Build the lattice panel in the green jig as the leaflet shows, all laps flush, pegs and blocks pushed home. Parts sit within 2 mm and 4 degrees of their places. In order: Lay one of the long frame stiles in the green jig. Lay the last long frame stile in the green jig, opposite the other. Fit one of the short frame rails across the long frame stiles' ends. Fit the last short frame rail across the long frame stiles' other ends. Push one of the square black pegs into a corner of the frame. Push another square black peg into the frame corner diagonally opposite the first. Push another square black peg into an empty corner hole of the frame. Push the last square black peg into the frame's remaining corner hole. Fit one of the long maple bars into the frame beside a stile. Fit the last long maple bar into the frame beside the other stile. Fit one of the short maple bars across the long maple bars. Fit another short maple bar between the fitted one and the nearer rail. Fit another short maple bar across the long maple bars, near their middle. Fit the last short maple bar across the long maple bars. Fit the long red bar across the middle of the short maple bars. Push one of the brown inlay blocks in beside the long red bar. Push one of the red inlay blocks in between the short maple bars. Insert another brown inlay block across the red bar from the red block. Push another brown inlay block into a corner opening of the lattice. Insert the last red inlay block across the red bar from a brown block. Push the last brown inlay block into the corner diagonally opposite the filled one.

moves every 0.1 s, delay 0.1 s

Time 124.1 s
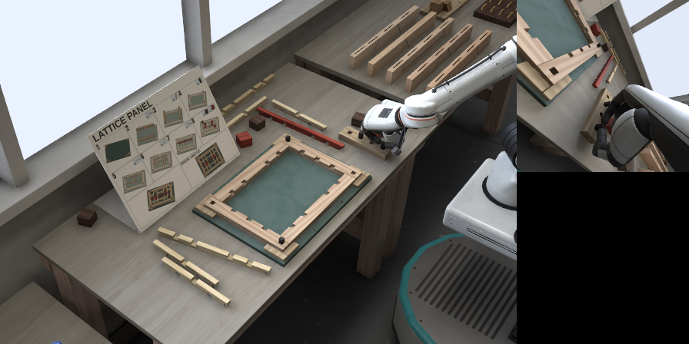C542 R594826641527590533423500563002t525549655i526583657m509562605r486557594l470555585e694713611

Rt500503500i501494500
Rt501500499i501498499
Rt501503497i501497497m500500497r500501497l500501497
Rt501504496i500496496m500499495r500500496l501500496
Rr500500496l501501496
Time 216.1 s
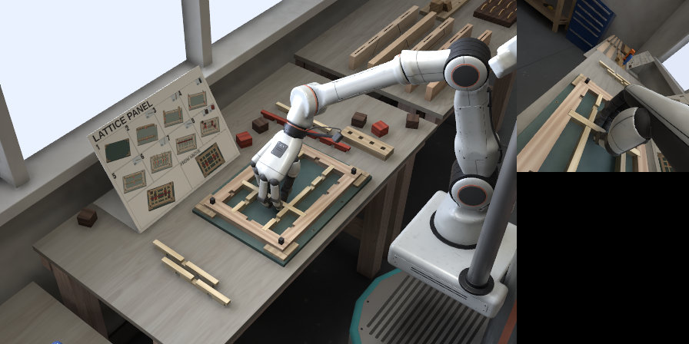C542 R512825579498600500433499425009t522550676i535580679m509581678r486561579l469560572e620716580

R501500500t502511497i498494498m500496498
Rt501504499i499498499m500499499
Rt500499500i500501500m500501500
Rt500499500i500501500m500501500
Rt500498500i500502500m500502500
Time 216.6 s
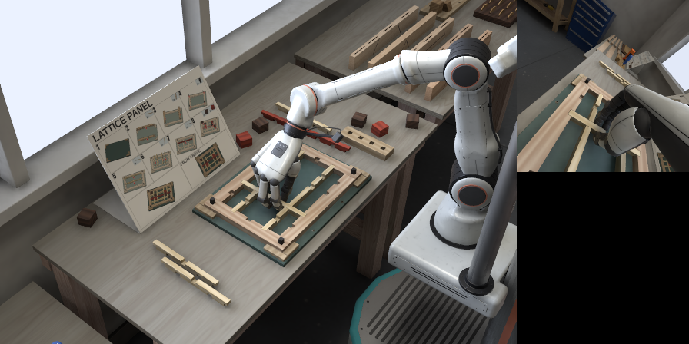C542 R512825579499600500434499425012t521549677i534581679m509582678r486561579l469560572e620716580

Rt500498500i500502500m500503500
Rt500494500i500507500m500506500r500499502l500499502
Rt500495500i500508500l500500504
Rt500498500r500497508l500498505
Ri500502499r500498506l501497508
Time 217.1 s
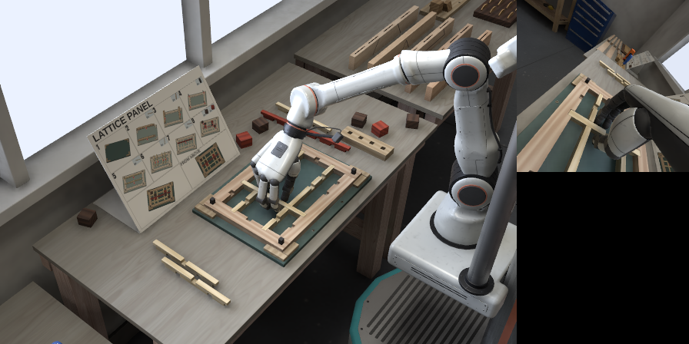C542 R512825579499600500434499425025t521543677i534589679m509589678r486560581l468559575e620716580

Rr500496506
Rr500498505l501500503
Rl501500503
Rr500500503
Rr500501502
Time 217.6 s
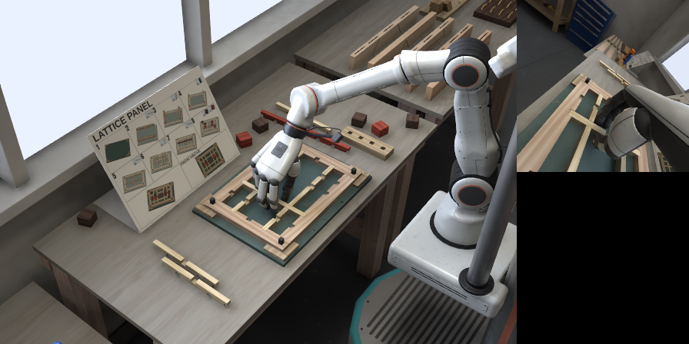C542 R512825579499600500434499425024t521544677i534589678m509589678r486556591l470556583e620716580

R501498500r500501502l500499501
R501494500
R501487500
R500478498
R497472494r500500501
R488472483
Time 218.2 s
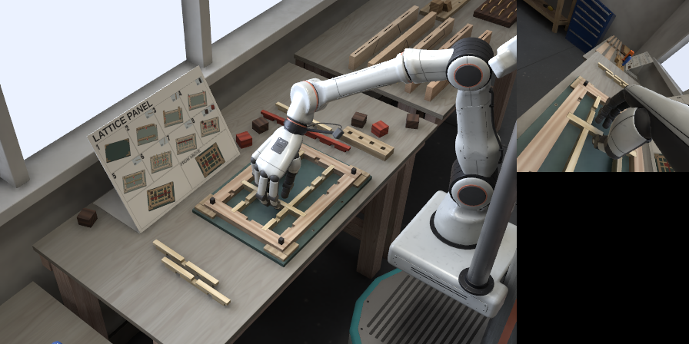C542 R512820579499600500434499425024t521544677i534589678m509589678r486557593l469555585e622715580

R479478471500499499500
R473487462
R471493458
R470497457499499501500
R470498458
